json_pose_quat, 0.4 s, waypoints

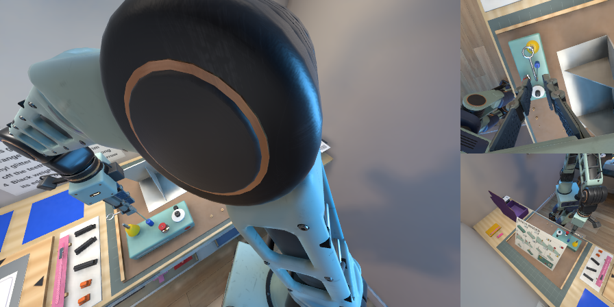R 84 510 1070, 0 0 -100, 67 74 0, 24. Base. Camera -5 158 1525, 63 19 -75, 29 -96 0
{"arm": {"position": [0.084, 0.510, 1.070], "rotation": [0.001, 0.358, 0.934, -0.001], "gripper": 0.024}, "base": [0.000, 0.000, 0.000]}

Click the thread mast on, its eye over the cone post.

{"arm": {"position": [0.082, 0.507, 1.083], "rotation": [0.000, 0.358, 0.934, -0.002], "gripper": 0.060}}
